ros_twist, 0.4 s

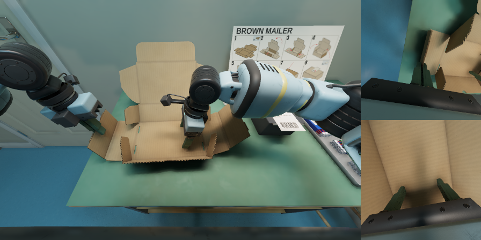R 473 -14 17, -1 21 -98, 100 7 0, 80. L 448 251 75, 0 -18 -98, 6 -98 18, 2. Base. Head 0 50. Camera 225 0 389, 65 0 -76, 0 -100 0

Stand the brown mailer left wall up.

right_twist: {linear: {x: 0.000, y: 0.000, z: 0.000}, angular: {x: 0.00, y: 0.00, z: 0.00}}
right_gripper: {position: 0.080}
left_twist: {linear: {x: 0.001, y: -0.038, z: 0.063}, angular: {x: 0.19, y: 0.02, z: 0.00}}
left_gripper: {position: 0.004}
cmd_vel: {linear: {x: 0.000, y: 0.000}, angular: {z: 0.000}}
head: {pan: 0.00, tilt: 0.00}
